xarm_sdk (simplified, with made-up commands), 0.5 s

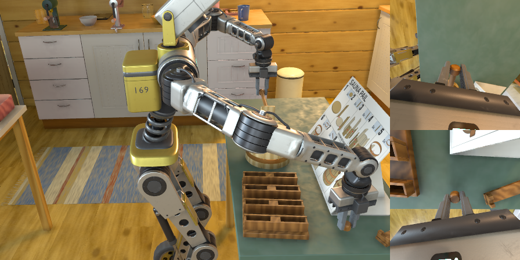R 487 -450 848, 1 6 -100, 99 16 2, 24. L 398 242 958, 0 -1 -100, 99 -10 0, 23. Base. Camera 47 -1220 1581, 4 88 -47, 100 -6 -4
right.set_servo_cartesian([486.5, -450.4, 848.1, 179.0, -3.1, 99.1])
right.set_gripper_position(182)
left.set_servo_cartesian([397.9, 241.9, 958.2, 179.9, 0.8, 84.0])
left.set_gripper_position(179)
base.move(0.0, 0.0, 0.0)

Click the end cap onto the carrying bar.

right.set_servo_cartesian([464.8, -396.8, 915.2, 174.9, -26.2, 96.3])
right.set_gripper_position(0)
left.set_servo_cartesian([397.8, 241.8, 958.4, 179.8, 0.8, 84.0])
left.set_gripper_position(0)
base.move(-0.1, 0.0, 0.0)
